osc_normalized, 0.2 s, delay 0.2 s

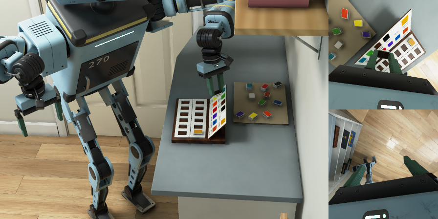R 420 -426 277, 0 0 -100, 0 -100 0, 110. L 488 229 138, 24 -2 -97, -11 -99 -1, 31. Base. Camera 1687 -822 1286, -66 44 -61, 59 81 -5

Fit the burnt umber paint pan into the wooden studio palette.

[0.000, 0.000, 0.000, 0.000, 0.000, 0.000, -1.00, -0.085, -0.086, -0.134, 0.003, -0.001, -0.225, 0.54, 0.000, 0.000, 0.000]
